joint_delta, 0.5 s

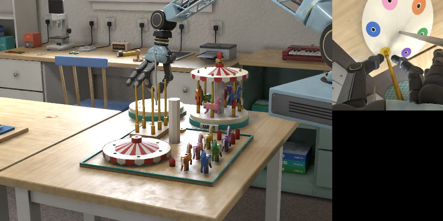R joints 18 63 25 60 -15 60 -78, 934 -55 95, 2 16 -99, 17 97 16, 18, tips 0 -22 176, 30 120 161, 0 20 178, -30 119 161. Torso joints 482. Base. Camera -646 1410 575, 70 -67 -26, -70 -72 -1

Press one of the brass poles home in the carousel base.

R497519496497497482499501t500500500i500505496m500501500r500506495 B500500500
